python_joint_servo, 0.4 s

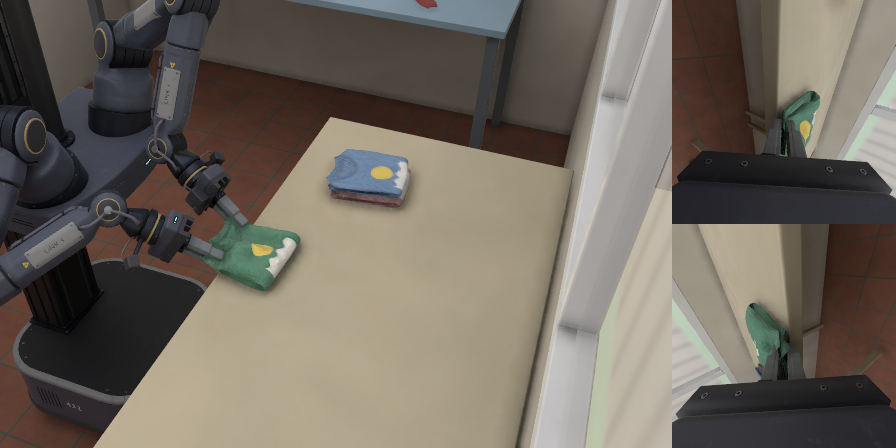R joints 80 104 80 135 -154 61 -40, 479 -187 20, 82 25 -51, -53 3 -85, 9. L joints -31 63 8 118 -144 60 66, 479 -78 22, 83 -22 -52, 52 -3 85, 8. Torso joints 488. Base. Camera 1043 -1069 996, -25 71 -65, 94 35 2
right.servo_j([1.395, 1.810, 1.398, 2.349, -2.694, 1.059, -0.692])
right.gripper.move(0.009)
left.servo_j([-0.544, 1.095, 0.143, 2.055, -2.506, 1.052, 1.144])
left.gripper.move(0.008)
torso.move(0.488)
base.move(0.000, 0.000, 0.000)

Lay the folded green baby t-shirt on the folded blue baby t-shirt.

right.servo_j([1.334, 1.759, 1.491, 2.360, -2.604, 1.124, -0.674])
right.gripper.move(0.005)
left.servo_j([-0.550, 1.002, 0.157, 2.062, -2.445, 0.979, 1.082])
left.gripper.move(0.006)
torso.move(0.489)
